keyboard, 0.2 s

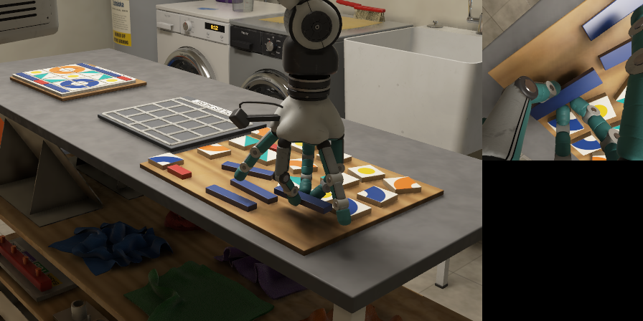R 97 387 882, 0 100 0, 73 0 68, 19, tips 0 -18 147, 102 -33 138, 10 14 147, -10 15 147, -102 -33 138. Base. Camera 436, 0 36 93, 100 -1 0

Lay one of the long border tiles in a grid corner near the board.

> a15 r8 w21 x15 ring -1 -1 0
